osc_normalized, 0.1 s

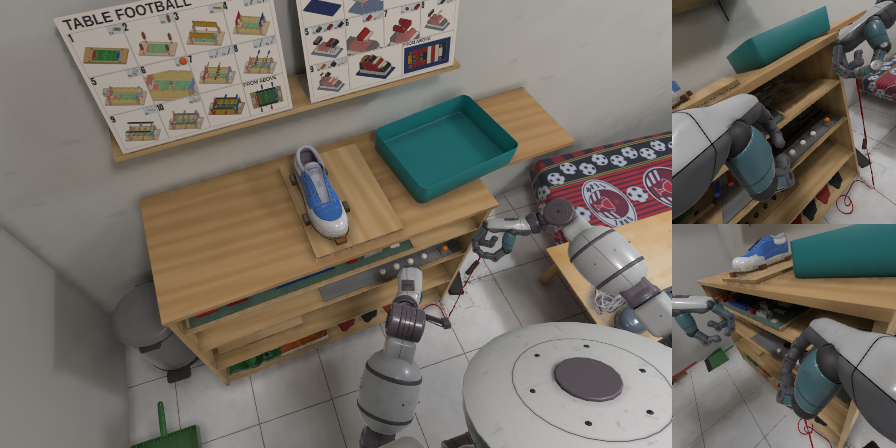R 588 -376 680, -33 58 -74, 86 51 1, 0, tips 24 50 133, 29 64 135, 9 56 78. L 571 -131 672, 16 -26 -95, -90 37 -25, 4, tips 24 -41 133, 27 -76 135, 9 -54 93. Base. Camera 176 271 1826, 51 -20 -84, -37 -93 0

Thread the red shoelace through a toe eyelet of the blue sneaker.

[0.000, 0.000, 0.000, 0.000, 0.000, 0.000, 0.99, 0.000, 0.000, 0.000, 0.000, 0.000, 0.000, 0.000, 0.000, 0.000, 0.000, 0.000, 0.000, 0.000, 0.000, 0.000, 0.94, 0.000, 0.000, 0.000, 0.000, 0.000, 0.000, 0.000, 0.000, 0.000, 0.000, 0.000, 0.000]
